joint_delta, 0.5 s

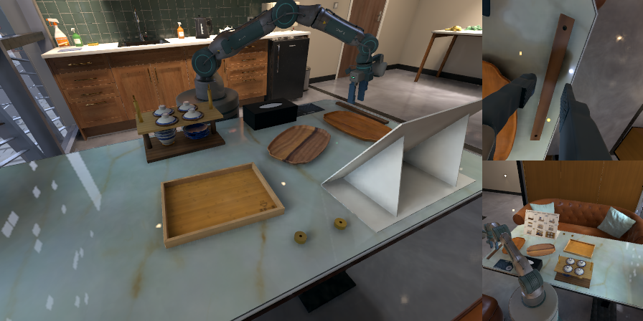R joints -36 57 58 7 56 53, 628 473 802, 7 18 -98, 34 92 19, 44. Torso joints 56. Base. Camera 988 -703 1187, -60 57 -56, 71 71 -3

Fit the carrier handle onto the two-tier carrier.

R499518510502472497500 B500500500
